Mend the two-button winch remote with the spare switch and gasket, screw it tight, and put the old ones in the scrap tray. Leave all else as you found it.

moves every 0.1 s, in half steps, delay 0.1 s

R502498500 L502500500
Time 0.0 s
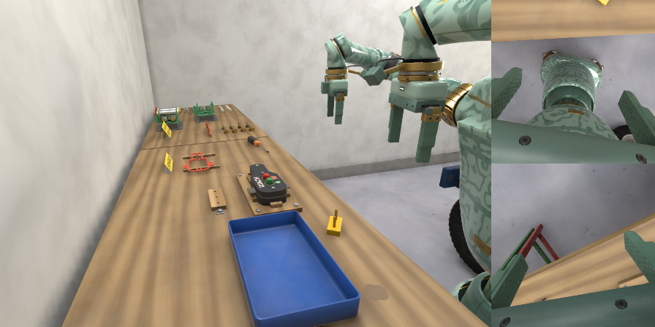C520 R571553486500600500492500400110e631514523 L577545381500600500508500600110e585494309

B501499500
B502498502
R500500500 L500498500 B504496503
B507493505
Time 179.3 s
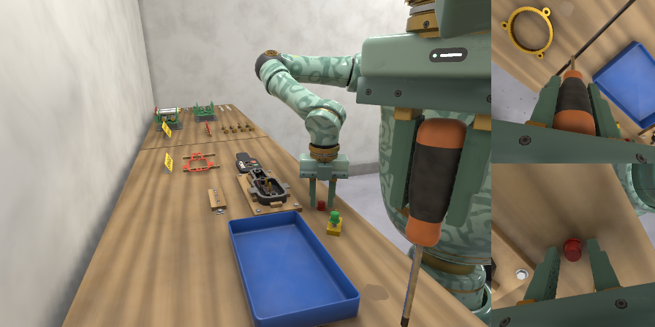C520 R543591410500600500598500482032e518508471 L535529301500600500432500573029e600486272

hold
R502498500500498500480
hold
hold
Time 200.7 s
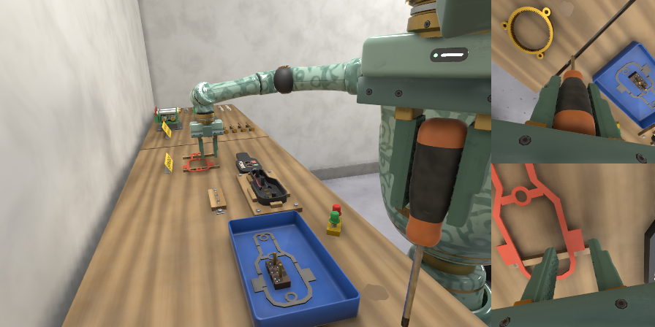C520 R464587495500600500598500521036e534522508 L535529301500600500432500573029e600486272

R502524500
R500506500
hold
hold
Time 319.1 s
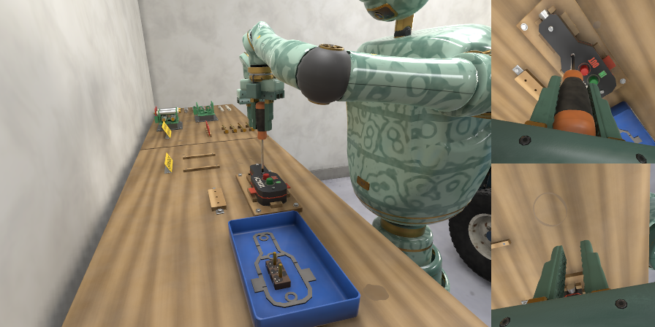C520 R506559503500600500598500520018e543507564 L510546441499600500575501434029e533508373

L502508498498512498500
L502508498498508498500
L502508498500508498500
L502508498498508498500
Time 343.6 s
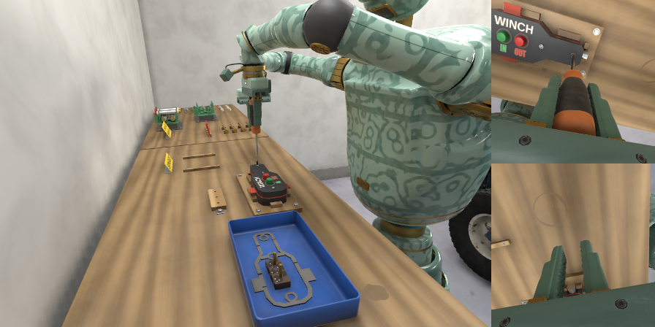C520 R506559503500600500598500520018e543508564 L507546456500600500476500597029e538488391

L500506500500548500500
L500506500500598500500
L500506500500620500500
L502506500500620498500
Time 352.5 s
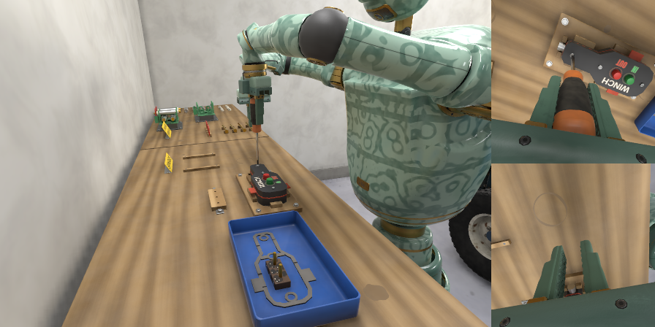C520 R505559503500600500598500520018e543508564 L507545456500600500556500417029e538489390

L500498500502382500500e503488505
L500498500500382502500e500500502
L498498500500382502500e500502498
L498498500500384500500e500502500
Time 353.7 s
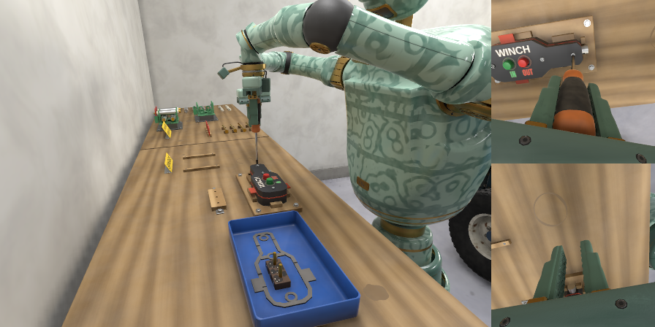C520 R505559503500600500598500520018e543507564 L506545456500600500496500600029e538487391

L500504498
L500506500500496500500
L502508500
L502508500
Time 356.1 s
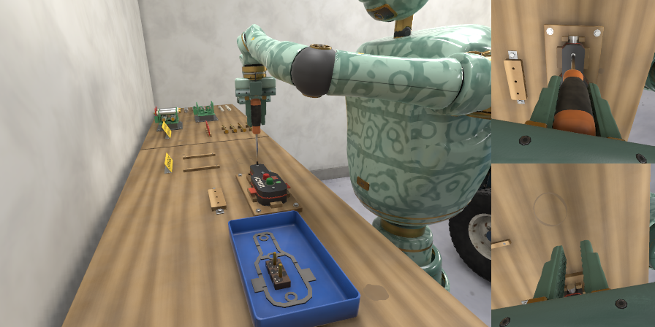C520 R506559503500600500598500520018e543507564 L507546456499600500599501489029e533509391

L500500500500490500500
hold
hold
hold
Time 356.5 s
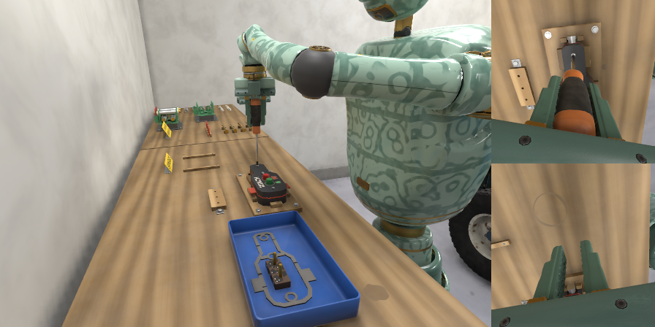C520 R505559503500600500598500520018e543507564 L507546456499600500599501487029e533508390

hold
L502504500500506498500
L504506501501512496500
L504508501501514496500
L504508501501516496500
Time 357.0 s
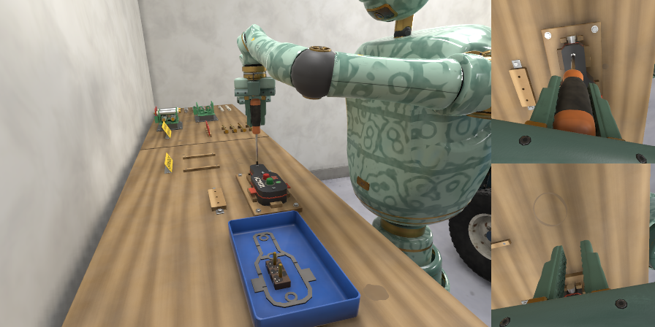C520 R505559503500600500598500520018e543507564 L507546456499600500598501482029e533508391

L504508501501516496500
L504508501500514498500
L504508501500514498500
L504508501501516496500
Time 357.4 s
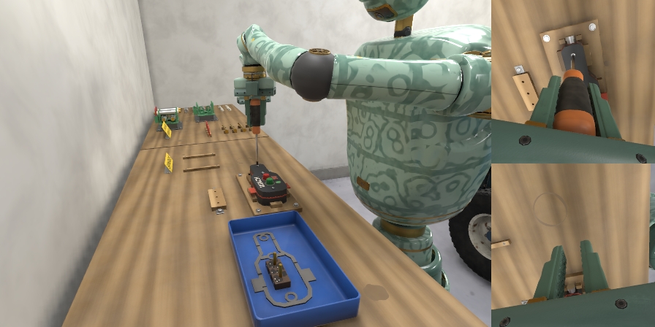C520 R506559503500600500598500520018e543507564 L507546456499600500596501473029e533509391

L504508501501512496500
L504508501500508498500
L504508501500508498500
hold
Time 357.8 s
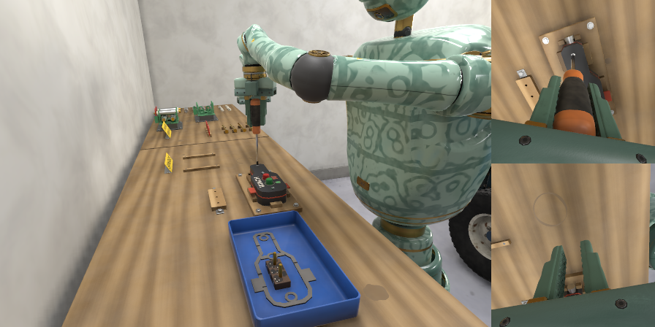C520 R506559503500600500598500520018e543507564 L507546456499600500594501466029e533510391

L502508500499506496500
L502508500501508496500
L504508501
L504508501500506498500e499516504
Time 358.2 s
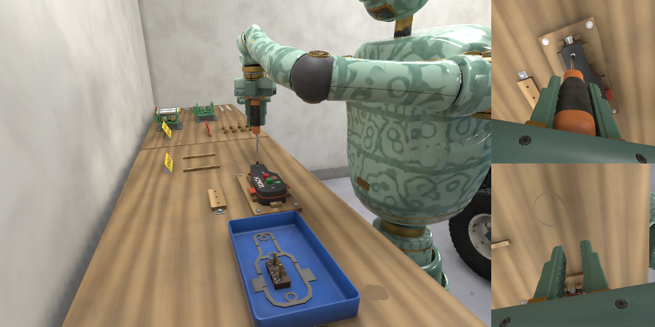C520 R506559503500600500598500520018e543507564 L507546456499600500593501463029e533510391

L504508501498508498500
hold
L504508501501506496500
L502508500501508496500
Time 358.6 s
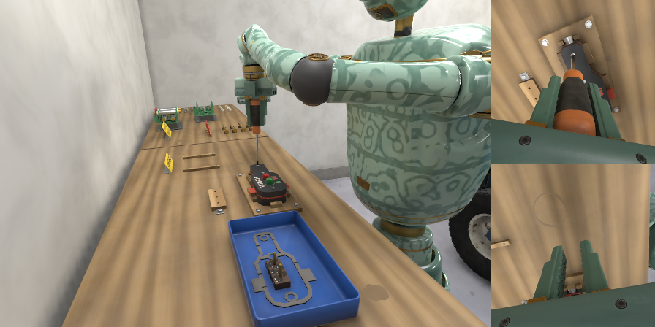C520 R506559503500600500598500520018e543507564 L507546456499600500592501460029e533511391

L504508501501512496500
L504508501500514498500
L504508501500516498500
L504508501501516496500
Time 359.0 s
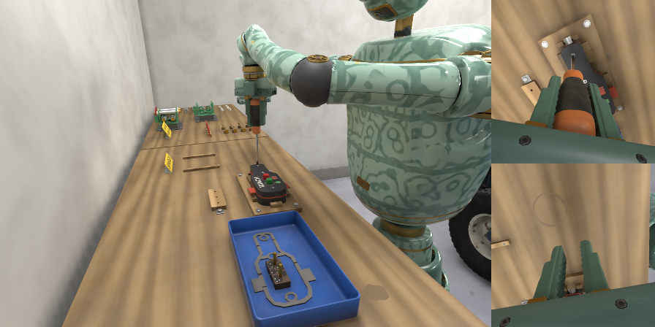C520 R506559503500600500598500520018e543507564 L507546456499600500588501453029e533512391

L504508501501514496500e498500500
L504508501500510498500
hold
L502508500499506496500
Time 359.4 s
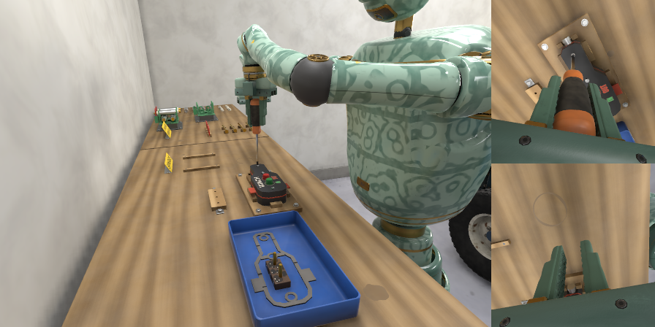C520 R506559503500600500598500520018e543508564 L507546456499600500585501447029e533511391

L502508500501508496500
L504508501500508498500
L504508501500512498500
L502508500500514498500
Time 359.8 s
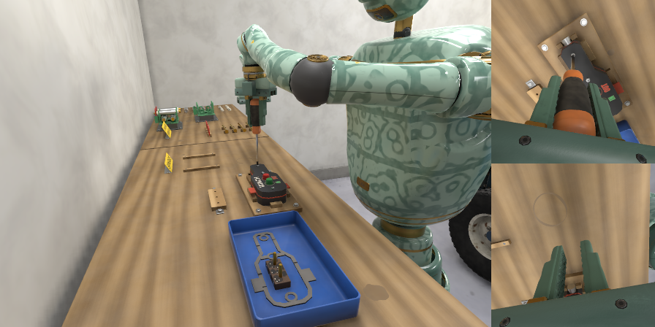C520 R506559503500600500598500520018e543508564 L507546456499600500583501444029e533512391

L502508500501512496500
L502508500500510498500
L504508501500508498500
L504508501498508498500
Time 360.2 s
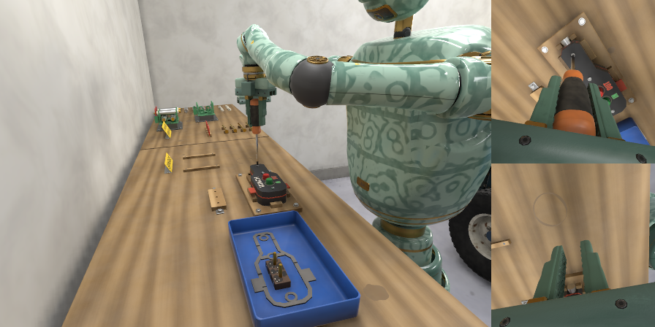C520 R506559503500600500598500520018e543508564 L507546456499600500579501439029e533512391

L504508501498508498500
L500498500500498500500
hold
hold
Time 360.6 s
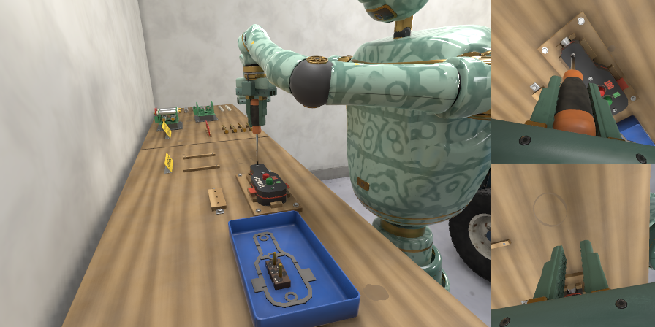C520 R505559503500600500598500520018e543508564 L507546456499600500579501439029e533512391

hold
hold
R502500500500500500540 L502496500500494500500
R500500500500500500540 L500492500500486500500
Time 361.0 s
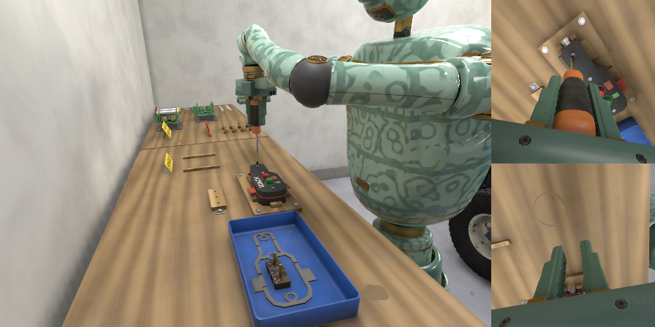C520 R505559503500600500598500520035e543508564 L507545456499600500580501440029e533512391

R500500500500500500524 L500486500
L502478498502496500500
L502468498
R502498498 L500466498500494500500
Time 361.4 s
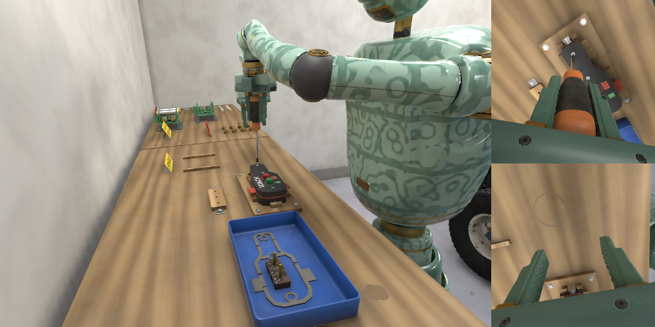C520 R505559503500600500598500520059e543508564 L507541456499600501583501444029e533508391

L501476496504462501500
L502490490510428500500
L504496480519412498500e496496442
R501498494 L506500471525410497500
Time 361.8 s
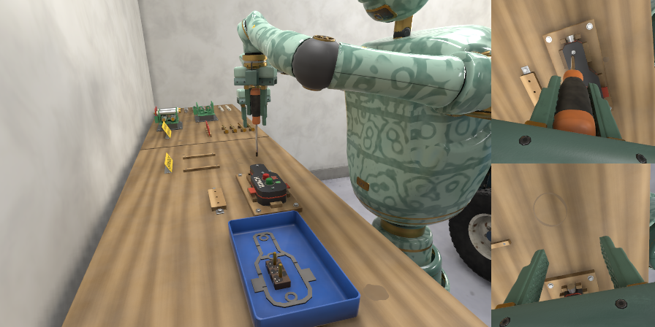C520 R505559503500600500598500520059e543508564 L507538454498600507599503485029e533504385

R504488472492500498500 L508504463534410493500
R505476444484500497500 L509508457539410488500
R508464414473500494500 L509514455544412483500
R507458395461500492500 L509518455546414477500e525558387
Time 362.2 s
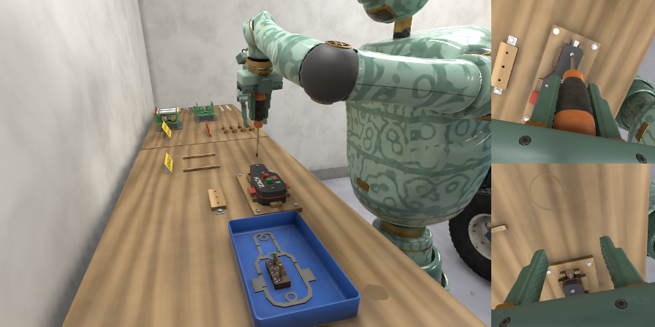C520 R506555492502599489598500520059e539506561 L509540446493594532587490548029e534509362

R509452386451500490500 L509522457547418471500
R510450384445500489500 L508524459544420464500
R510448382443500488500 L507526465541424459500
R508450383445500489500 L506526471538426455500
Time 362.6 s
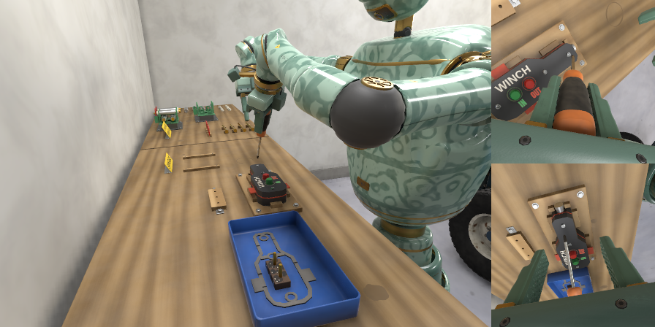C520 R507544467509588454598500520059e534506556 L510545437489582556540452578029e542521342

R509464389453500490500e471510474 L506520479530428451500
R511482398461500492500 L505514487525434450500
R510504422475502495500 L503508495515458468500
R508522451486502497500
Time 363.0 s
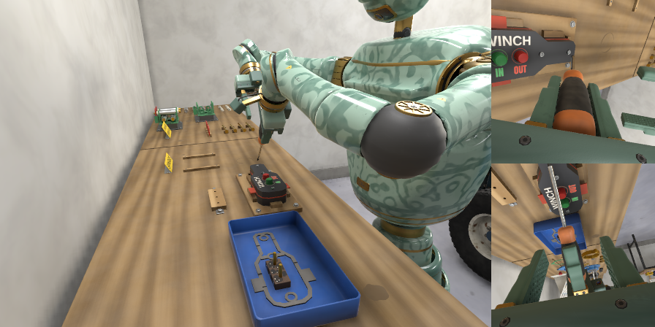C520 R509541447514572432598500520059e528509550 L511548434487574565487433573029e547526334

R507520477 L500500500500498498500
hold
L502498500
hold
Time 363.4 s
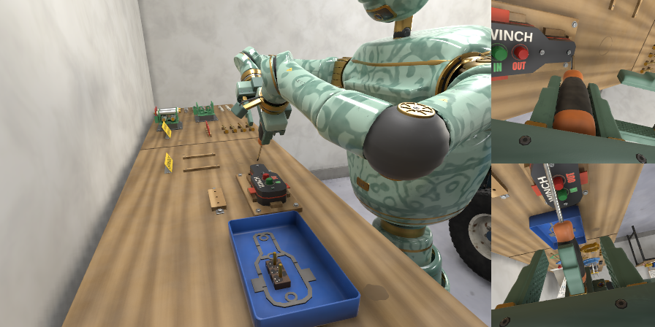C520 R510543444514571431598500519059e526511549 L511549434487574566486433573029e547526334

hold
hold
R493514493
R487530483
R491536474
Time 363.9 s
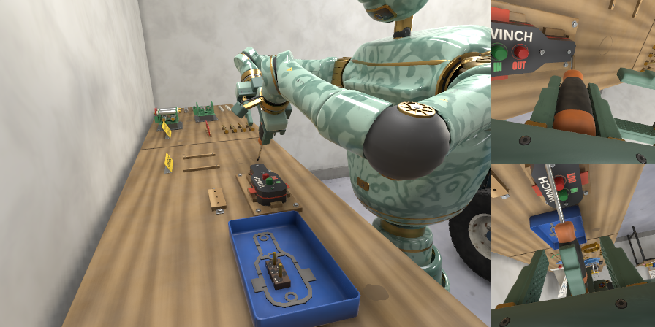C520 R509545443514571431598500519059e525512547 L511548434487574565486433573029e547526334

R501534467
R506530469
R507526475
R505514487
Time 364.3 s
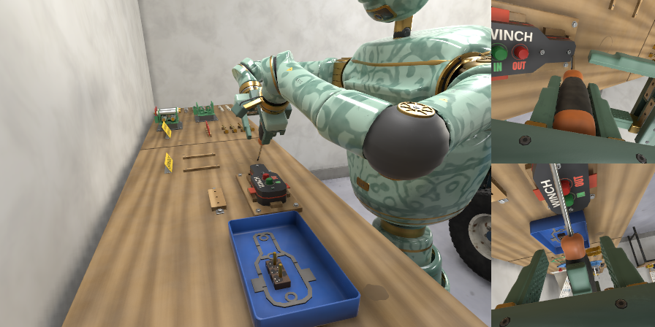C520 R508553436514571431598500520059e521515543 L511548434487574565486433573029e547526334

hold
hold
R502498500500500500460
R502500500500500500460
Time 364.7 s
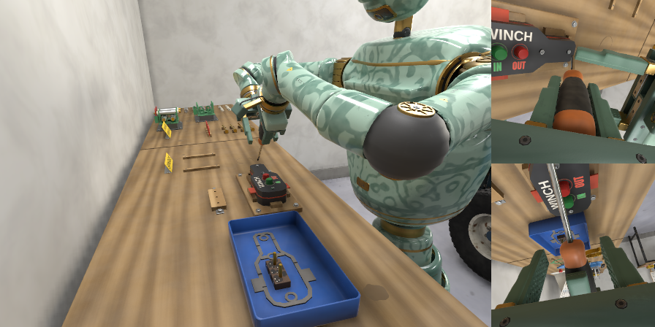C520 R509554435514571431598500520059e521515542 L511548434487574565486433573029e547526334

R502500500500500500460
R502500500500500500470
hold
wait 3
L500498500500500500527
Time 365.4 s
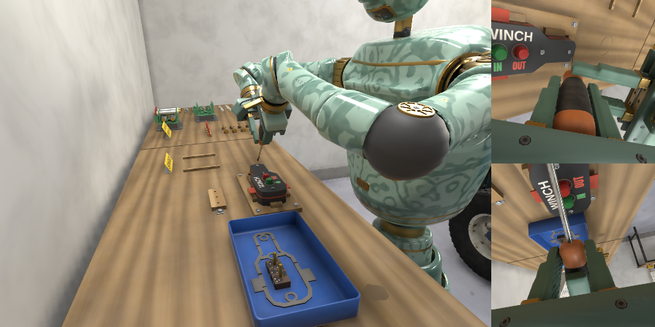C520 R509554435514571431598500519027e521515542 L511549434487574565486433573029e547526334

hold
hold
hold
L504490493
L507472477
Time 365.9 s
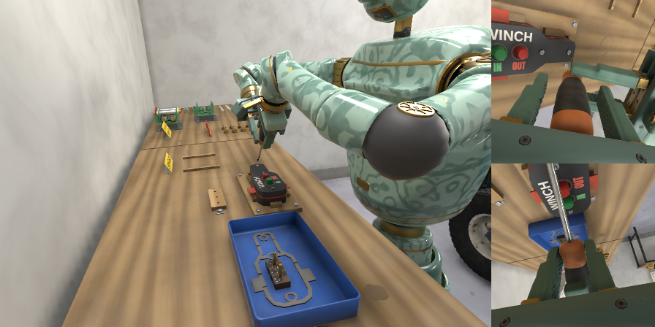C520 R509554435514571431598500520027e521515542 L511548434487575565486433573056e548525334

L510452459
L513438448
L515438436
R500498500 L518448422
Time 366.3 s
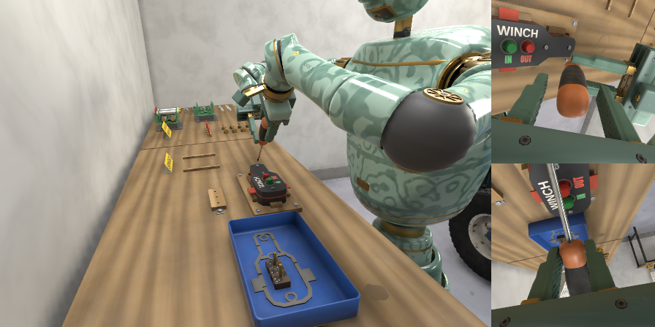C520 R509554435514571431598500520027e521515542 L513538425487574565486433573056e553519326

L520462414
L520474414
R501496515506508493500 L518482424
R501494543512522480500 L512490441
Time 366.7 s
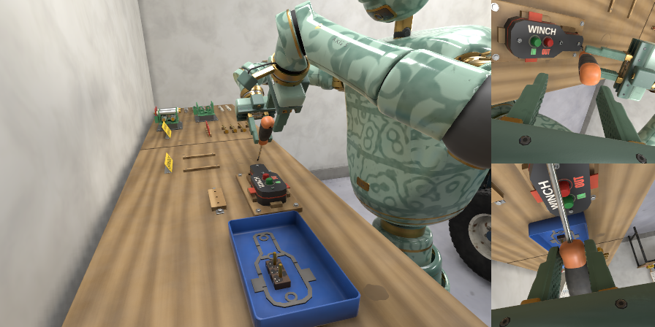C520 R509554435514571431598499519027e521515543 L516531407486575565486433573056e565516316

R502496572521538470500e534468542 L507494465
R501506594528552461500 L505496487
R501516606532560455500
R500522610532564455500
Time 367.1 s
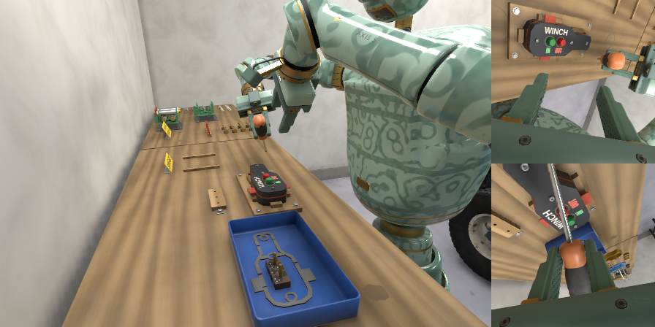C520 R509554451511578439596475486027e531509554 L518530401487575565486433573056e569516314

R500524608531566457500 L500500500
R500524608530566461500
R500526608532568466500
R500526608531570468500
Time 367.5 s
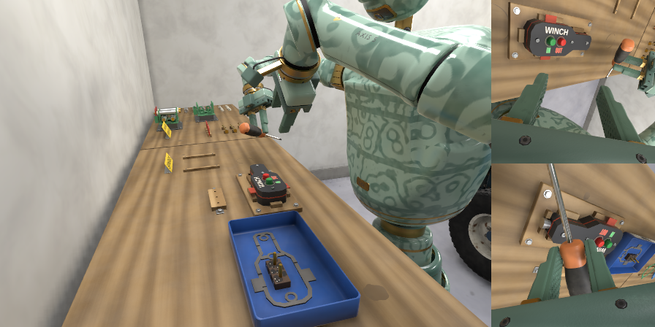C520 R509559474509587451567458438027e543510564 L517530401487575565486434573056e569516314

R500528608529572469500
R500530608528574471500
R500530608528574475500
R498530608527574479500
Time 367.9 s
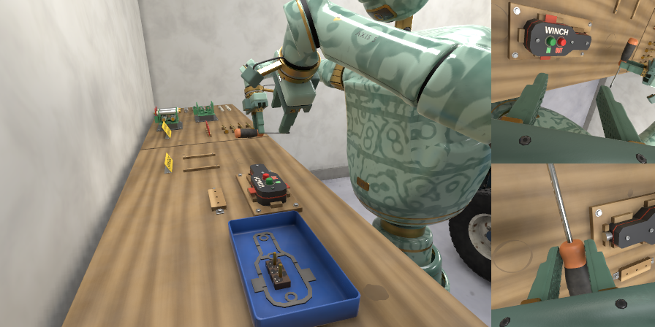C520 R509566497507593465515464408027e555514571 L517530401487575565486434573056e569516314

R498532608526574481500
R498534608526576483500
R499536606525576487500
R499538606524576491500
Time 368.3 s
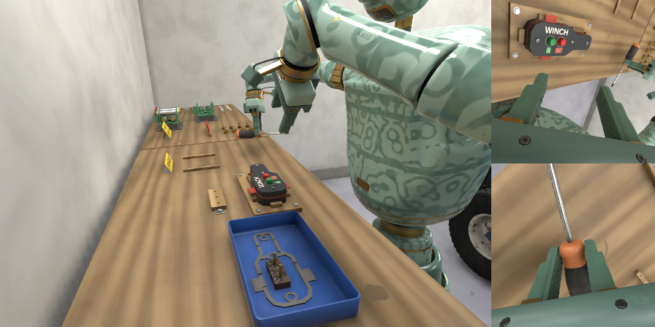C520 R509573519504598479460482410027e566518574 L517530401487575565486434573056e569516314

R499540604524576493500e542520507
R499542604523576497500e540520506
R499548594521568498500e532516505
R500556578516556499500e522512502
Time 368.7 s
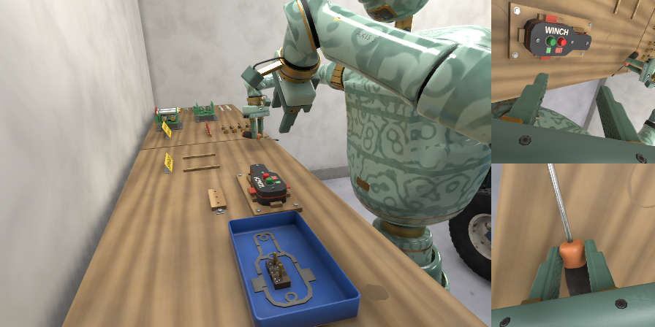C520 R509581541501600493418497443027e574522576 L517530401487575565486434573056e569516314

R499554553512538500500
R499544526506518501500
R501526506
R500510500
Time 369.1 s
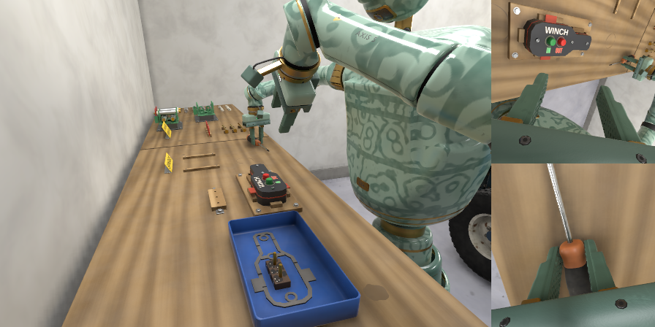C520 R509591550500600500407500463027e575523576 L517530401487575565486434573056e569516314

R502508500
hold
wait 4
L498500502
hold
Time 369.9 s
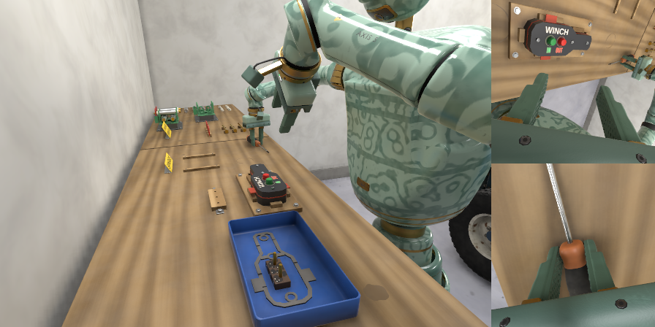C520 R509591550500600500407500463026e575523576 L517530401487575565486434573056e569516314

hold
hold
R500500500500500500500
hold
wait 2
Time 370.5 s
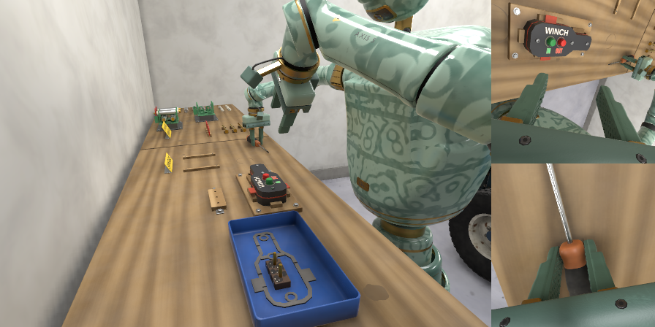C520 R509591550500600500407500463026e575523576 L517530401487575565486434573056e568516314

R500498500
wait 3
R502500500500500500530
hold
hold
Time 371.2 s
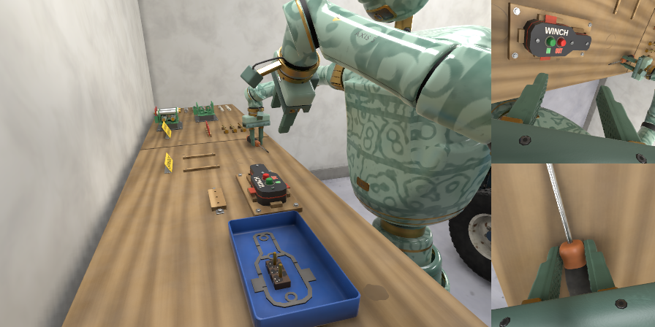C520 R509591550500600500407500463040e575523576 L517530401487575565486434573056e568516314

hold
R500496500
R502486500
R502472500
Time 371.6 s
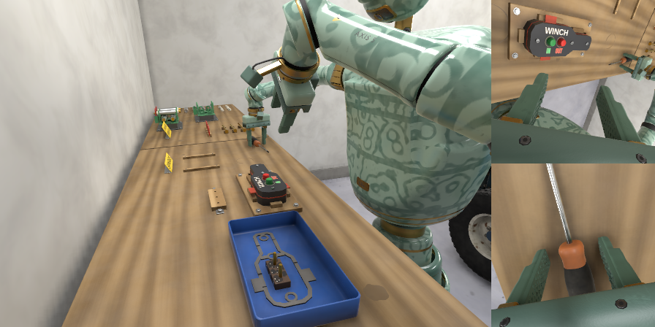C520 R509591550500600500407500463056e575523576 L517530401487575565486434573056e568516314

R502456500
R502444500
R502434500
R502428500
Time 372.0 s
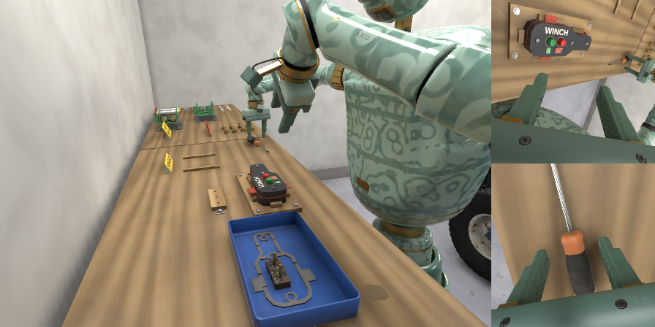C520 R509581550500600500407500463056e577522576 L517530401487575565486434573056e568516314

R502422498
R500420498
R500426500
R500442500
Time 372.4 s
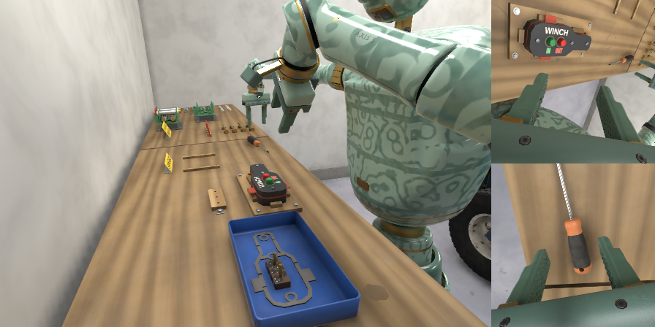C520 R509564550499600500407499463056e576520576 L517530401487575565486434573056e568516314

R500468500
hold
hold
hold
